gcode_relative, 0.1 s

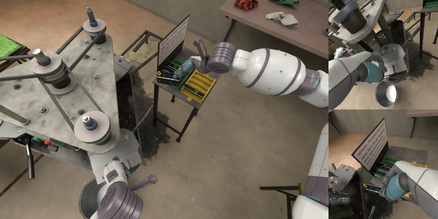R 678 -638 893, 52 44 -73, 17 -89 -41, 0, tips 22 49 153, 29 67 154, 7 65 153. L 630 -135 782, -13 4 -99, -95 29 13, 0, tips 45 -96 117, 40 -136 149, 7 -50 80. Base. Camera 512 -158 1461, 18 -44 -88, -85 -52 8

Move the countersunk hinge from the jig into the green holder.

T1 G91 G1 X0.4 Y-23.7 Z0.4 A-2.9 B-1.5 C-1.8 S0.0
